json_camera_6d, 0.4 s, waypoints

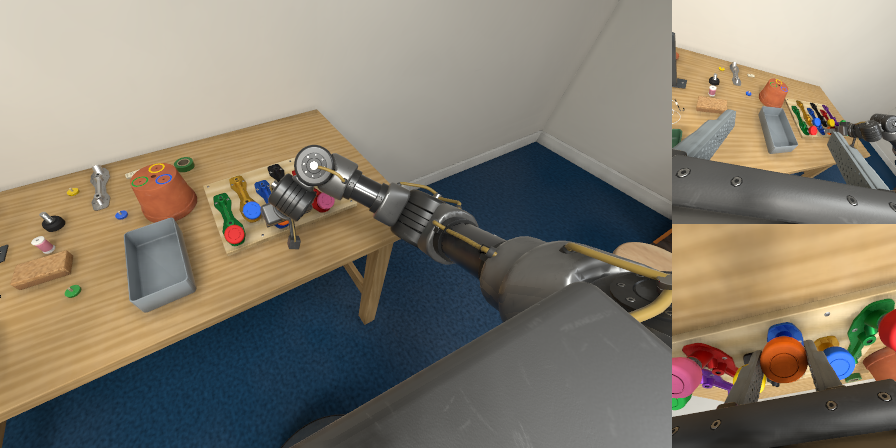R -142 -20 770, -27 15 95, -88 35 -31, 47. L -530 126 253, 3 -52 85, 97 -21 -16, 110. Base. Camera 624, 0 -65 -76
{"right": {"position": [-0.142, -0.020, 0.770], "rotation": [0.382, 0.923, -0.041, -0.885, 0.352, -0.306], "gripper": 0.047}, "left": {"position": [-0.530, 0.126, 0.253], "rotation": [-0.259, -0.830, -0.495, 0.966, -0.207, -0.158], "gripper": 0.110}, "base": [0.000, 0.000, 0.000]}

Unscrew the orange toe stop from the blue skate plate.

{"right": {"position": [-0.143, -0.019, 0.770], "rotation": [0.939, 0.264, 0.221, -0.218, 0.953, -0.212], "gripper": 0.036}, "left": {"position": [-0.530, 0.126, 0.253], "rotation": [-0.259, -0.829, -0.495, 0.966, -0.207, -0.158], "gripper": 0.110}, "base": [0.000, 0.000, 0.000]}
